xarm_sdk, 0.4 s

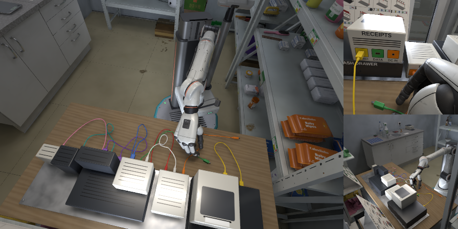R 584 -193 57, 31 34 -89, 73 -68 -1, 8, tips 21 46 177, 22 87 178, 9 62 106, -14 57 94, -30 55 85. Base. Camera 854 -434 810, -54 18 -82, 24 97 5
arm.set_servo_cartesian([583.8, -192.8, 57.5, -179.6, -27.7, 46.6])
arm.set_gripper_position(48)
arm.move_thumb(21.2, 45.5, 176.6)
arm.move_index(22.1, 87.0, 178.1)
arm.move_middle(8.7, 62.2, 106.0)
arm.move_ring(-13.6, 56.8, 94.1)
arm.move_little(-30.3, 55.2, 84.6)
base.move(0.0, 0.0, 0.0)

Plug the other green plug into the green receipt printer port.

arm.set_servo_cartesian([619.5, -169.6, 44.9, -179.6, -27.8, 46.5])
arm.set_gripper_position(52)
arm.move_thumb(21.2, 45.0, 176.3)
arm.move_index(21.7, 88.2, 178.7)
arm.move_middle(8.4, 61.6, 105.9)
arm.move_ring(-13.7, 56.8, 94.2)
arm.move_little(-30.3, 55.0, 84.9)
base.move(0.0, -0.1, 0.0)
